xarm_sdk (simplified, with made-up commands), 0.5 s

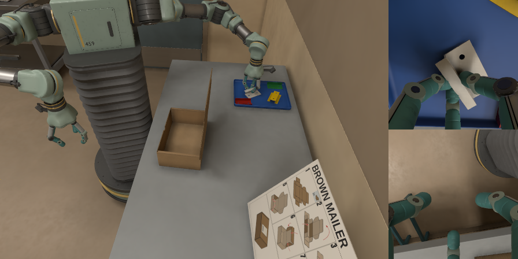R 443 -140 140, 0 0 -100, -44 90 0, 64, tips 0 -40 147, 34 20 146, -34 20 147. L 183 688 24, 1 0 -100, 97 23 1, 4, tips 0 17 146, 5 -4 146, -6 -4 146. Base. Camera 1136 137 802, -68 17 -72, 25 97 0
right.set_servo_cartesian([442.8, -140.0, 140.3, -179.8, -0.1, -153.6])
right.set_gripper_position(382)
right.move_thumb(0.0, -39.9, 146.6)
right.move_index(34.4, 20.3, 146.5)
right.move_middle(-34.3, 20.3, 146.7)
left.set_servo_cartesian([182.9, 688.1, 23.5, 179.4, 0.0, 103.2])
left.set_gripper_position(26)
left.move_thumb(0.0, 16.9, 146.0)
left.move_index(4.9, -4.1, 146.1)
left.move_middle(-5.7, -4.2, 145.9)
base.move(0.0, 0.0, 0.0)

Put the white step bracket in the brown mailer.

right.set_servo_cartesian([442.8, -139.6, 140.4, -179.9, 0.0, -153.6])
right.move_thumb(0.0, -40.2, 146.7)
right.move_index(35.0, 20.4, 146.8)
right.move_middle(-34.3, 20.4, 146.6)
left.set_servo_cartesian([182.7, 679.7, 67.9, 179.9, 0.0, 103.3])
left.set_gripper_position(18)
left.move_thumb(0.0, 1.9, 139.1)
left.move_index(-12.8, 7.6, 133.4)
left.move_middle(11.1, 6.4, 133.3)
